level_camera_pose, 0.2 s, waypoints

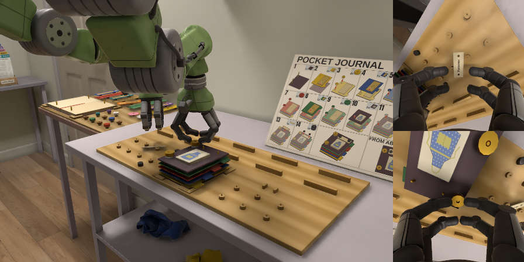R -4 315 827, 3 100 8, -94 0 33, 18, tips 19 -18 131, 18 17 131, -18 9 128, -18 -8 128. L -133 318 928, 4 98 -20, -3 20 98, 33, tips 19 25 131, 18 -25 131, -18 -24 131, -18 24 130. Base. Camera 1183, -1 33 94, 100 2 0
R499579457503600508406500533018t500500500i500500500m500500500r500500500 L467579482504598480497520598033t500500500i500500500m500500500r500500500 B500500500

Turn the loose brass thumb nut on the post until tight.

R501579456506600506432500573003t500503499i500492497
